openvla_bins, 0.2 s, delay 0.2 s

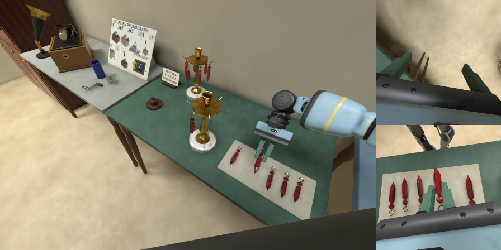R 263 117 574, -33 93 19, -87 -37 32, 16. L -461 54 298, 0 67 75, -99 11 -10, 110. Base. Camera 587, 0 -67 -75

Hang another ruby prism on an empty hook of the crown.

113 117 116 153 123 108 28 128 128 128 128 128 128 255 128 128 128
